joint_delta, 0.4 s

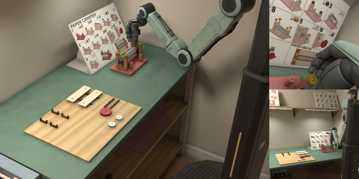R joints 3 26 95 -10 -86 14, 727 -54 121, 1 0 -100, 94 -35 1, 28, tips 19 32 148, 31 80 150, 8 79 150, -13 48 79. Torso joints 637. Base. Camera -651 1392 1099, 57 -61 -55, -72 -69 3

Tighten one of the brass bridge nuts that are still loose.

R501501499501500502492t500501500i500491500m500496499r500500500 B500500500
